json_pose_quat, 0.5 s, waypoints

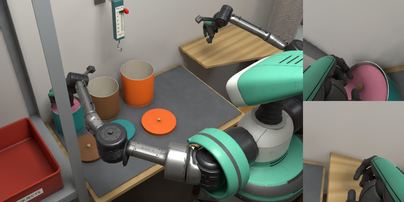R 599 -345 263, 4 -3 -100, 88 -48 5, 11, tips 17 29 106, 18 66 108, 6 43 74, -10 40 66, -22 39 60. L 705 360 154, 5 2 -100, -93 -37 -6, 11, tips 17 -28 106, 18 -66 108, 7 -44 74, -10 -40 66, -22 -39 59. Base. Camera -295 696 1111, 57 -46 -68, -61 -79 3
{"right": {"position": [0.599, -0.345, 0.263], "rotation": [0.022, 0.859, 0.512, 0.012], "gripper": 0.011, "thumb": [0.017, 0.029, 0.106], "index": [0.018, 0.066, 0.108], "middle": [0.006, 0.043, 0.074], "ring": [-0.010, 0.040, 0.066], "little": [-0.022, 0.039, 0.060]}, "left": {"position": [0.705, 0.360, 0.154], "rotation": [0.023, -0.828, 0.560, -0.017], "gripper": 0.011, "thumb": [0.017, -0.028, 0.106], "index": [0.018, -0.066, 0.108], "middle": [0.007, -0.044, 0.074], "ring": [-0.010, -0.040, 0.066], "little": [-0.022, -0.039, 0.059]}, "base": [0.000, 0.000, 0.000]}

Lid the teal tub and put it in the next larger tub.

{"right": {"position": [0.599, -0.346, 0.263], "thumb": [0.018, 0.029, 0.106], "middle": [0.006, 0.044, 0.074], "little": [-0.021, 0.039, 0.059]}, "left": {"position": [0.670, 0.325, 0.191], "rotation": [0.022, -0.838, 0.545, -0.016], "gripper": 0.012, "thumb": [0.018, -0.028, 0.106], "index": [0.018, -0.065, 0.108], "little": [-0.021, -0.039, 0.059]}}
